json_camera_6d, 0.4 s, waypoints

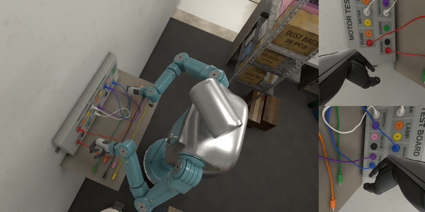R -176 -123 1391, -18 -38 91, -98 1 -19, 11, tips 15 28 124, 15 66 125, 6 44 74. L -340 249 1090, -65 66 37, 65 74 -18, 11, tips 15 -29 124, 15 -65 125, 6 -44 74. Base. Camera 1346, 14 -40 -91
{"right": {"position": [-0.176, -0.123, 1.391], "rotation": [-0.064, 0.923, 0.379, -0.981, 0.011, -0.192], "gripper": 0.011, "thumb": [0.015, 0.028, 0.124], "index": [0.015, 0.066, 0.125], "middle": [0.006, 0.044, 0.074]}, "left": {"position": [-0.340, 0.249, 1.090], "rotation": [0.391, -0.126, 0.912, 0.651, 0.738, -0.178], "gripper": 0.011, "thumb": [0.015, -0.029, 0.124], "index": [0.015, -0.065, 0.125], "middle": [0.006, -0.044, 0.074]}, "base": [0.000, 0.000, 0.000]}

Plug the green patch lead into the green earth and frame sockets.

{"right": {"position": [-0.177, -0.107, 1.447], "rotation": [-0.355, 0.877, 0.325, -0.926, -0.378, 0.009], "gripper": 0.012, "thumb": [0.015, 0.028, 0.124], "index": [0.015, 0.065, 0.125], "middle": [0.006, 0.044, 0.074]}, "left": {"position": [-0.380, 0.356, 1.208], "rotation": [0.166, -0.319, 0.933, 0.912, 0.410, -0.023], "gripper": 0.011, "thumb": [0.015, -0.029, 0.124], "index": [0.015, -0.065, 0.125], "middle": [0.006, -0.044, 0.074]}, "base": [0.000, 0.000, 0.000]}
